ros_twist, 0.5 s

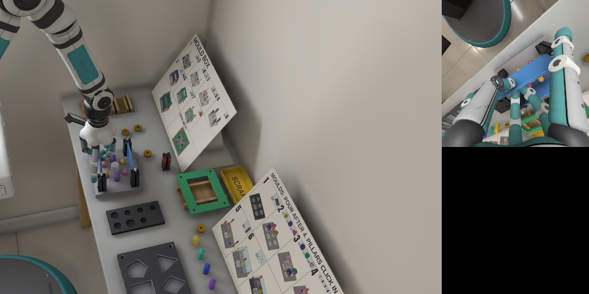R 415 102 124, 0 0 -100, 100 -7 0, 2, tips 0 -8 146, 97 -32 142, 6 8 146, -6 8 146, -89 -29 145. Base. Camera 204 -952 1335, 36 60 -72, 92 -36 15

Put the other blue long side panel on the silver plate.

twist: {linear: {x: -0.001, y: -0.001, z: -0.096}, angular: {x: 0.00, y: 0.00, z: 0.00}}
gripper: {position: 0.000}
thumb: {thumb_x: 0.002, thumb_y: 0.002, thumb_z: -0.001}
index: {index_x: 0.000, index_y: 0.000, index_z: 0.000}
middle: {middle_x: 0.000, middle_y: 0.002, middle_z: 0.001}
ring: {ring_x: 0.000, ring_y: 0.000, ring_z: 0.000}
little: {little_x: 0.000, little_y: 0.000, little_z: 0.000}
cmd_vel: {linear: {x: 0.000, y: 0.000}, angular: {z: 0.000}}
